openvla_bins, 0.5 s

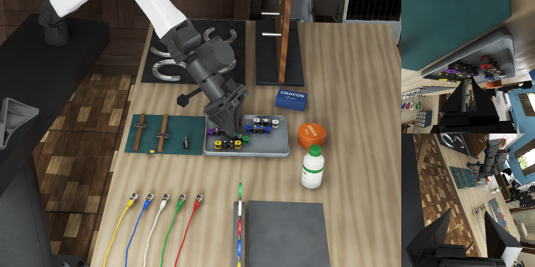R -362 -39 1379, 78 20 60, 63 -18 -76, 75. L 76 -4 1613, 59 79 14, 55 -53 64, 14. Camera 1004, 0 -79 -61

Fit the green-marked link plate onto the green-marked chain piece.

128 128 128 128 128 128 255 143 133 121 129 109 115 34
